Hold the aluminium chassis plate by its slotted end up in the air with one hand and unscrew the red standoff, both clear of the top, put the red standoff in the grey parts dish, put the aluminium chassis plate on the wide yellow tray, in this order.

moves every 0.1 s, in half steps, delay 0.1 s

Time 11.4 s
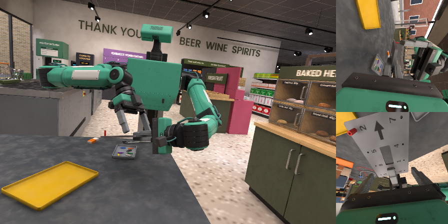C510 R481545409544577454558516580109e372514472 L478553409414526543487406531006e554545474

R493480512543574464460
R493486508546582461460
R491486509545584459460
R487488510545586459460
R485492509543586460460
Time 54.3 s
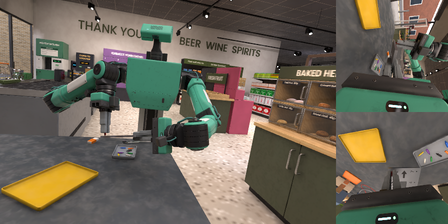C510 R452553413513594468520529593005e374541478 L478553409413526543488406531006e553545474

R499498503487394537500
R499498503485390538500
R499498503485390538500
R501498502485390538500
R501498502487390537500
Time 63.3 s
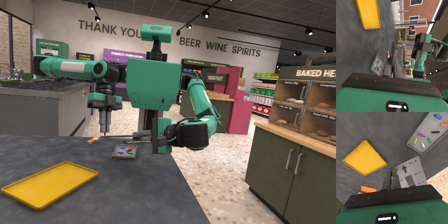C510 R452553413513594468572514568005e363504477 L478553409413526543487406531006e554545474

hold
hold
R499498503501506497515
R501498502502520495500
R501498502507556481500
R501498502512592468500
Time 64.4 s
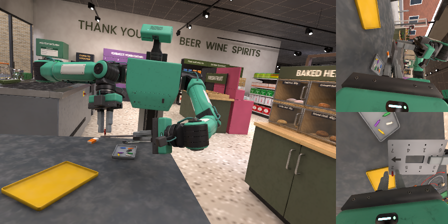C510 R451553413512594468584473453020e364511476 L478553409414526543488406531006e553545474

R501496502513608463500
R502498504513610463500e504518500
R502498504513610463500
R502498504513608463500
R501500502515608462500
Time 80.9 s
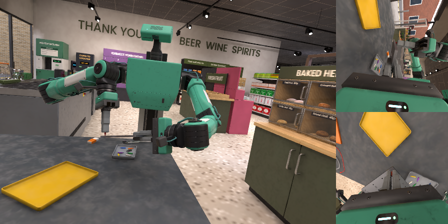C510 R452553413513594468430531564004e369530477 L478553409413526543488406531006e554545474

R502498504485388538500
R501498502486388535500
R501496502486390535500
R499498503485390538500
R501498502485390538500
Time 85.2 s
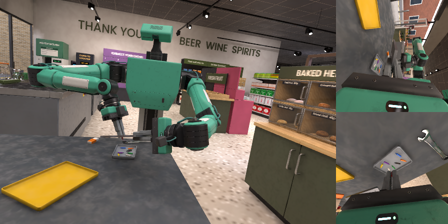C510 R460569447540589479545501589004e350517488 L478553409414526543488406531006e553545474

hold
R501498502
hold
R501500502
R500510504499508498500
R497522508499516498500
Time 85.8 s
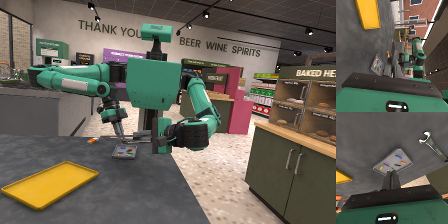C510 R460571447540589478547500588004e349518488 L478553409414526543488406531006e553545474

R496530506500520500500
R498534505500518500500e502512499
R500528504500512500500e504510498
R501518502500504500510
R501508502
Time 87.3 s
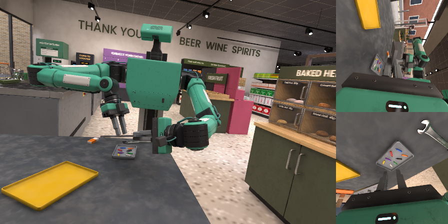C510 R461559442540586467555506583046e350514487 L478553409414526543488406531006e553545474

R535432428484494499540
R538436425483494497540
R538440425483494497525
R537444428484494499500
R535456433486496498500
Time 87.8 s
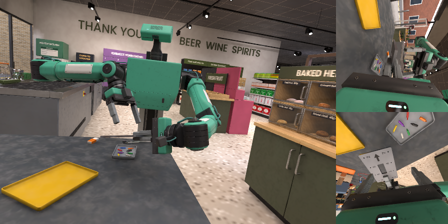C510 R471543422544579458550517585110e361508478 L478553409414526543488406531006e553545474

R533474443488498497500e537490476
R526496461490498498500
R518512478
R509512491
R504502500498500501500
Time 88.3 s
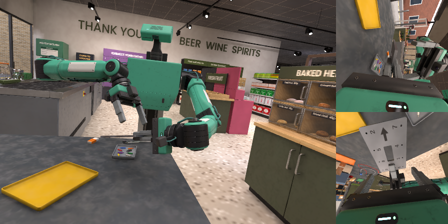C510 R477542412546576454549522584110e367508474 L478553409414526543488406531006e554545474

R502498504
hold
R501500502
R507510497
R515522491
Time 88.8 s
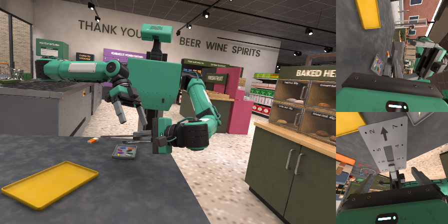C510 R478543411545576453549522584110e368508474 L478553409414526543488406531006e554545474

R518528487
R517530485
R515524489501500502500
R510514493
R505504497
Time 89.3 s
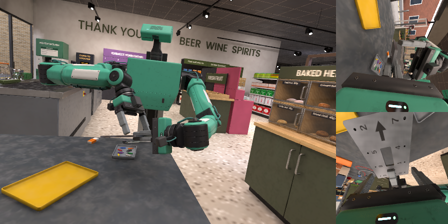C510 R482550407545577454549522584110e373511472 L478553409414526543488406531006e553545474

R503500501
hold
R501498502500500500460
R501498502500500500460
R501498502499500498460
R499498503499500498490
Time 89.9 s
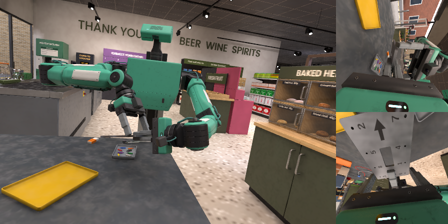C510 R482550407545577454549522584099e373512472 L478553409414526543488406531006e554545474

R499496503500500500490
R501498502500500500490
R501498502
hold
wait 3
L502496504499500503524
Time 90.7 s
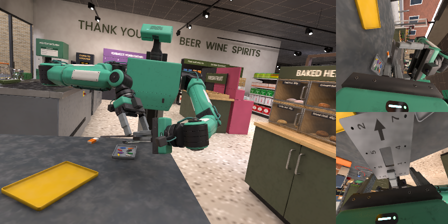C510 R482550407545576454549522584099e373512472 L478553409414526543488406531006e554545474

hold
L502498504500500500500
hold
R493498508 L517494494
R476504516 L547486478
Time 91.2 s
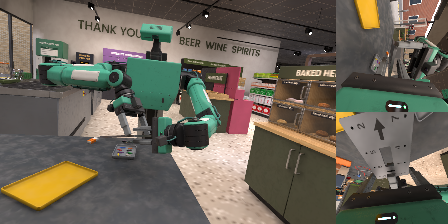C510 R482550407545576454549522584099e372512472 L479552409413525543488406531030e554544474

R454510515504508500500 L573474477
R434516505513522500500 L585466489
R427516486518534500500 L583464507500500500540
R430514464520542500500 L565466531500500500540
R434514449522546499500 L548472541500500500540
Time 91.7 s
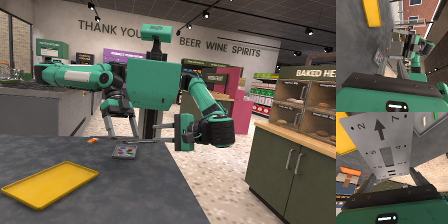C510 R467555406537581454565513575099e364513476 L498545406413525543488406531039e565541475

R436512444520548500500 L537476536500500500540
R436510444517550499500 L522484523501502502540
R436510444515550499500 L508492512501502502500
R435512442513550500500
R436510444511550499500
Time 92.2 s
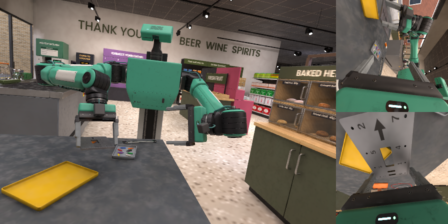C510 R447559388515589457594500534099e368512474 L505541412413525543488406531110e572544478

R435510446509550500500
R435508446509550500500
R436510444507552501500
R439510445504552500500
R445514453501546502500
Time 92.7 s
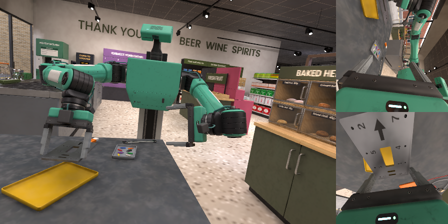C510 R431563374497592461600499491099e377512470 L505541412413525543488406531110e572544478

R456522463499540503500 L502498504
R472530478501530502500
R489534494500516500500
R496526502498508501500
hold
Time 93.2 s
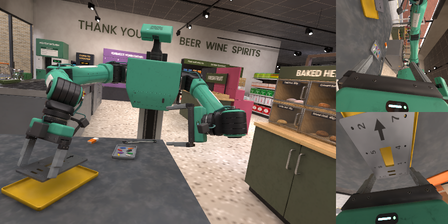C510 R423571366486592463593500463099e383515467 L505541412413525543488406531110e572544479

R502498504
hold
hold
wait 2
L498498501
hold
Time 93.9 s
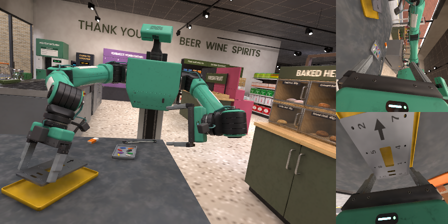C510 R423572366485592463593500462099e384515467 L505541412413525543488406531110e572544478

hold
L501498502
hold
R502498504
R502506504502500499500
R502516504
R502526504502500499500
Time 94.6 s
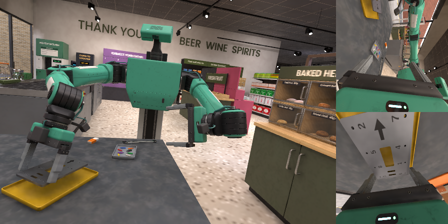C510 R423573366486592464593500462099e384516467 L505541412413525543488406531110e572544478

R502530504503500501500
R502526504
R502522504502500499500
R499516503
R499508503
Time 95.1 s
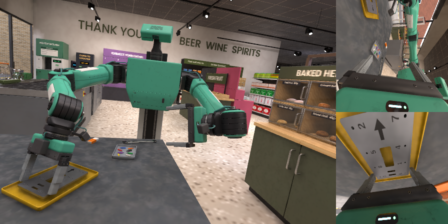C510 R423581366485593465593500462099e386520467 L505541412413525543488406531110e572544478

R500502504
R500500504
hold
hold
R499500503501498502510
R499500503501498502507
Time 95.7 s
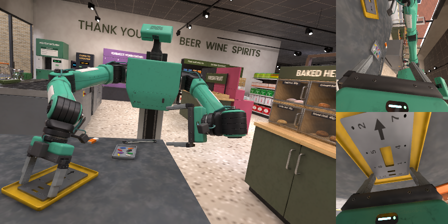C510 R423582366486593465593500462099e386520467 L505541412413525543488406531110e572544478

R499500503500500500500
hold
R499486503
R501466502
R501440506
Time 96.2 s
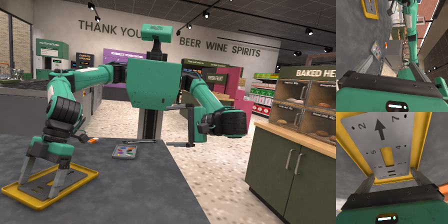C510 R423580366486593465593500463106e386518467 L505541412413525543488406531110e572544478

R500422513
R498418529500500500504
R499426549
R497440559
R498452556
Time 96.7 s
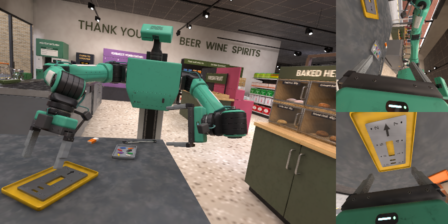C510 R423561374486593465593500463110e375509471 L505541412413525543488406531110e572544478

R498462547
R500472538
R500482524
R501492511
hold
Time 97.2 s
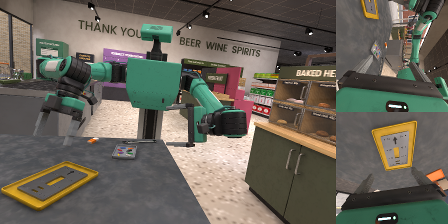C510 R422553384486593465593500463110e369506473 L505541412413525543488406531110e572544478

hold
hold
hold
hold
hold
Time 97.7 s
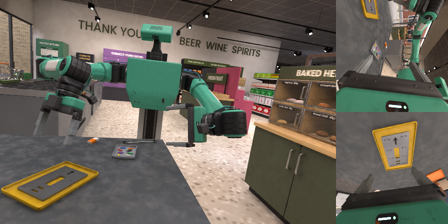C510 R422553384486593465593500463110e369506473 L505541412413525543488406531110e572544478

hold
hold
hold
hold
hold
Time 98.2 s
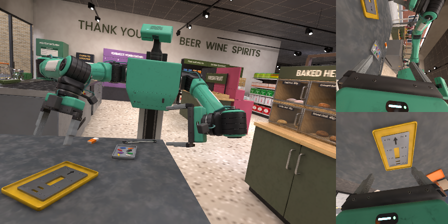C510 R422553384486593465593500463110e369506473 L505541412413525543488406531110e572544478

done
